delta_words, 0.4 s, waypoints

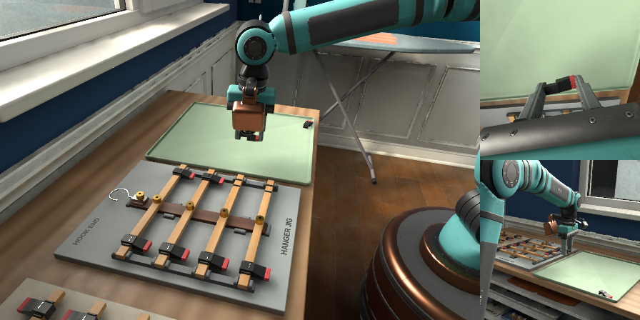R 40 382 703, 0 100 0, 99 0 -10, 49. Base. Camera 467, 2 55 84, 100 -4 0

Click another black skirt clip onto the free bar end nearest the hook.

R left 11 down 5 near 103 cw 6 close 10 B500500500
